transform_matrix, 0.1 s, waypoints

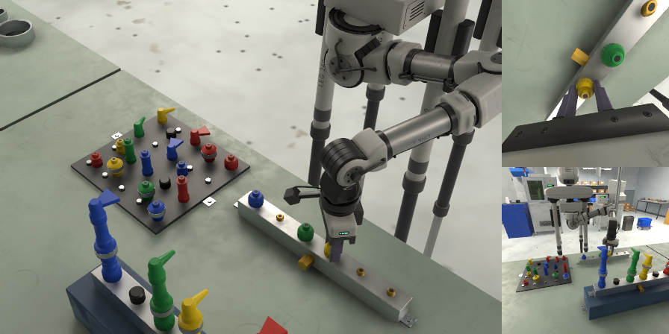R 595 235 53, -1 1 -100, -66 -75 0, 30. Base. Camera 1262 645 966, -54 -51 -67, -69 73 0
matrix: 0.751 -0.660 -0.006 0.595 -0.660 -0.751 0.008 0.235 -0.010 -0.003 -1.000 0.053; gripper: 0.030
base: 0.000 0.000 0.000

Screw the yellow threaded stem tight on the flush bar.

matrix: 0.373 -0.928 -0.009 0.594 -0.928 -0.373 0.005 0.234 -0.008 0.006 -1.000 0.053; gripper: 0.000
